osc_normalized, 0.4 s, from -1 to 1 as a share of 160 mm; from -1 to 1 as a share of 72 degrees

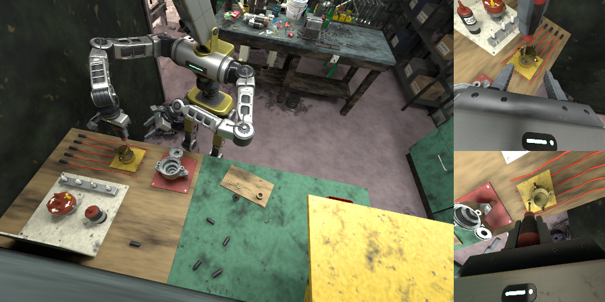R 521 -123 237, 0 -1 -100, 15 -99 1, 29. L 439 -58 216, 53 -58 -62, -73 -68 0, 62. Base. Camera 835 490 996, -52 -19 -83, -47 88 9

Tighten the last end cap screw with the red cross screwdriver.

[0.001, 0.001, 0.000, 0.002, -0.003, -0.636, 1.00, 0.000, 0.000, 0.000, 0.000, 0.000, 0.000, -0.13, 0.000, 0.000, 0.000]
